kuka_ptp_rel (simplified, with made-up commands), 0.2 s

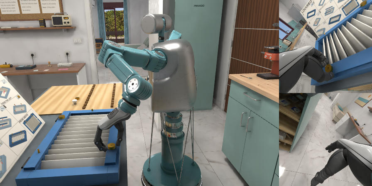R joints 27 111 -79 143 -10 -33 103, 261 -394 795, -8 0 -100, 100 0 -8, 96, tips 15 -12 123, 21 106 124, 4 106 125. L joints 129 54 86 87 -72 -81 -109, 129 752 949, 0 0 -100, -79 -62 0, 34, tips 16 -22 124, 21 -71 125, 4 -70 125. Torso joints 248. Base. Camera -139 1286 1340, 27 -90 -33, -96 -28 -2

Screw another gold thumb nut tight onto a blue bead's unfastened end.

L: PTP_REL {A1 -3.26, A2 -7.63, A3 2.79, A4 9.18, A5 4.40, A6 13.66, A7 16.90}
L: GRIP(32.9)
